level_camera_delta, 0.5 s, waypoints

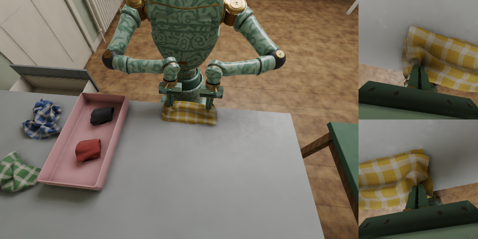R -54 741 543, -3 96 -28, -99 0 11, 4. L 149 741 521, -3 96 -29, -99 0 11, 4. Base. Camera 764, -1 86 51, 100 1 0

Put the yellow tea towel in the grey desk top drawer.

R499504497528500497501 L500504496528500496498 B500500500
